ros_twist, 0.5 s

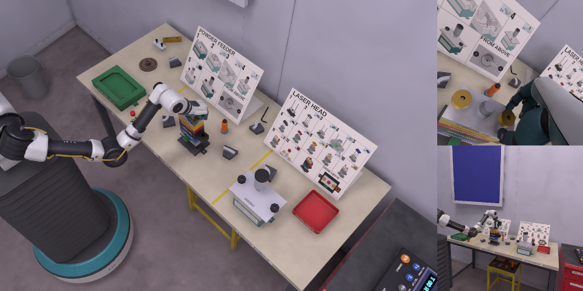R 613 -400 226, 0 0 -100, 99 -13 0, 16, tips 14 25 125, 17 69 125, 7 44 70, -10 42 62, -21 41 55. Base. Camera 11 -1171 1503, 38 40 -84, 73 -69 0

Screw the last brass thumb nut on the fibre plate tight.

twist: {linear: {x: 0.000, y: 0.000, z: 0.000}, angular: {x: 0.00, y: 0.00, z: 0.00}}
gripper: {position: 0.000}
thumb: {thumb_x: -0.002, thumb_y: 0.037, thumb_z: -0.002}
index: {index_x: 0.007, index_y: -0.035, index_z: -0.006}
middle: {middle_x: 0.000, middle_y: 0.000, middle_z: 0.000}
ring: {ring_x: 0.000, ring_y: 0.000, ring_z: 0.000}
little: {little_x: 0.000, little_y: 0.000, little_z: 0.000}
cmd_vel: {linear: {x: 0.000, y: 0.000}, angular: {z: 0.000}}
